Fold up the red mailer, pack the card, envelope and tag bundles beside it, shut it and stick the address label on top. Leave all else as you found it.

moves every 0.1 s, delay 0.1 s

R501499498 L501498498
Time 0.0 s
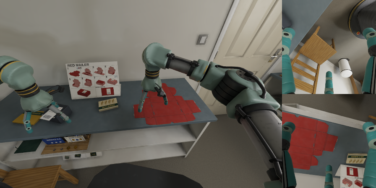C540 R511597351500600500402500518142t500418647i571541647m429541647e569548311 L398601327500600500598500482142t500582647i571459647m429459647e364527267 E510540

E492507
E475523
E459538
E457539
R501498499
hold
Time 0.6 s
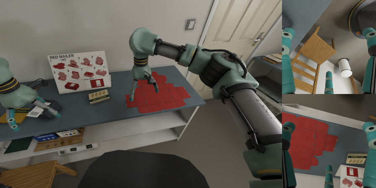C547 R494595353500600500400500504142t500418647i571541647m429541647e557545322 L385598313500600500600500496142t500582647i571459647m429459647e360524249 E502547

hold
hold
hold
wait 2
B501498501
B505492505
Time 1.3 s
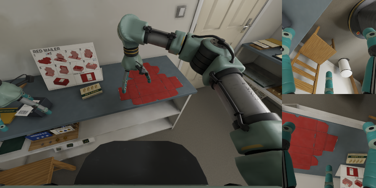C549 R490594353500600500400500501142t500418647i571541647m429541647e553545324 L382598309500600500600500499142t500582647i571459647m429459647e359523244 E500549

B510481511
L503498500 B517470518
B522460524
B528453529
B531446533
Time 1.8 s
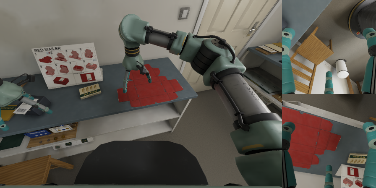C549 R491594354500600500400500501142t500418647i571541647m429541647e555545325 L383598310500600500600500499142t500582647i571459647m429459647e360523246 E500549

B534442536
B535439538
B536439538
B535440537
B533444534
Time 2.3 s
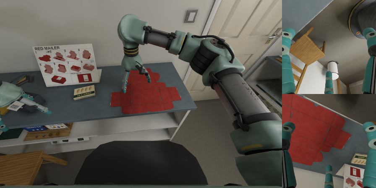C549 R490594354500600500400500501142t500418647i571541647m429541647e553545324 L382598310500600500600500499142t500582647i571459647m429459647e359524245 E500549

B529449531
B525457526
B519466521
B513476514
B507487508
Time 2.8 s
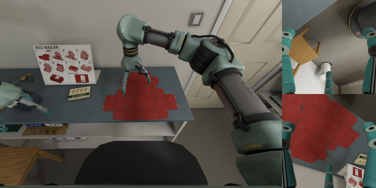C549 R489594353500600500400500501142t500418647i571541647m429541647e551545322 L381597309500600500600500499142t500582647i571459647m429459647e356524243 E500549

hold
hold
hold
hold
hold
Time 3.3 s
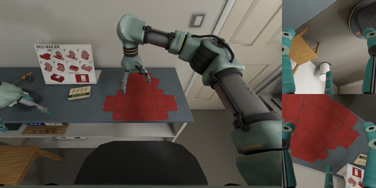C549 R490594353500600500400500501142t500418647i571541647m429541647e554545324 L382598310501600500600499499142t500582647i571459647m429459647e360524244 E500549

hold
hold
hold
hold
hold
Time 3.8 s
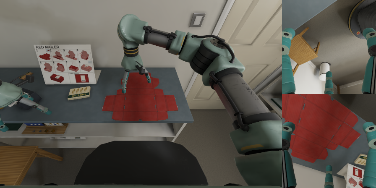C549 R490594353500600500400500501142t500418647i571541647m429541647e553545324 L382598309500600500600500499142t500582647i571459647m429459647e359524244 E500549

hold
hold
hold
hold
R500499499500501501500
R499499499501502501500
